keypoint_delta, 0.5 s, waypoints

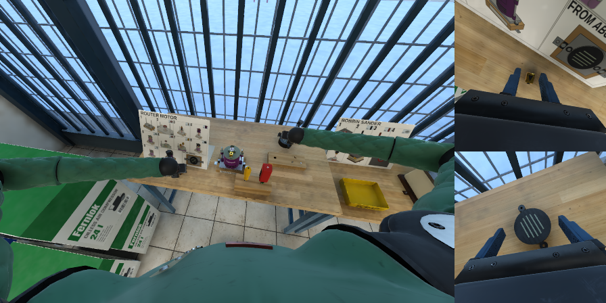R 396 723 672, 19 75 64, 96 0 -28, 110. L -277 771 450, -5 90 43, 99 0 11, 38. Base. Head -8 52. Camera 800, 0 79 61, 100 0 0

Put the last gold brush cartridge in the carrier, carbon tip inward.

R500500500499499499500499500 L500500500462500495537500503 B500500500 E503499
